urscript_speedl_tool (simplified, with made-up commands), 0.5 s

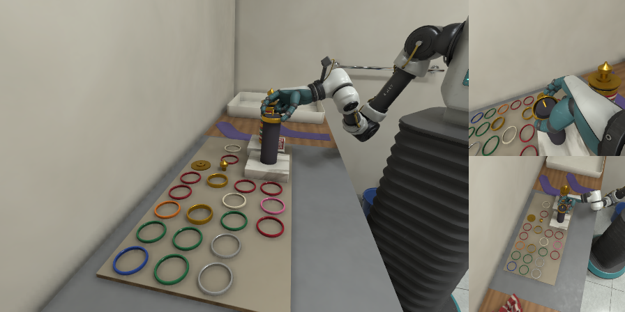R 128 220 734, -61 60 -53, -72 -12 68, 62, tips 15 7 124, 23 82 125, 6 86 126, -10 41 61, -21 40 56. Base. Camera 438, 1 45 89, 100 -2 0

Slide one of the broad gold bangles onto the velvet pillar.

speedl(in_tool([-0.020, -0.003, 0.015, 0.00, 0.00, 0.00]), a=5)
rq_move(132)
set_thumb([0.000, 0.000, 0.000])
set_index([0.000, 0.000, 0.000])
set_middle([0.000, 0.000, 0.000])
set_ring([0.000, 0.000, 0.000])
set_little([0.000, 0.000, 0.000])
set_base([0.000, 0.000, 0.000])
